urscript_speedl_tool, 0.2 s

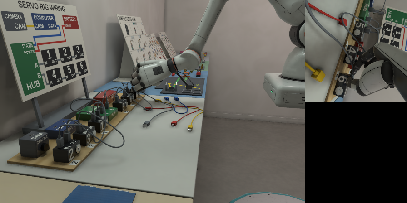R -77 282 1200, -58 50 64, -74 0 -68, 0, tips 31 49 176, 31 82 176, 8 53 98, -14 52 85, -30 52 79. Base. Camera 344, 0 28 96, 100 -1 0

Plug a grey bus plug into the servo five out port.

speedl(in_tool([0.008, -0.002, 0.005, -0.04, 0.02, 0.00]), a=5)
rq_move(255)
set_thumb([-0.006, 0.003, 0.000])
set_index([0.000, 0.000, 0.000])
set_middle([0.000, 0.000, 0.000])
set_ring([0.000, 0.000, 0.000])
set_little([0.000, 0.000, 0.000])
set_base([0.000, 0.000, 0.00])
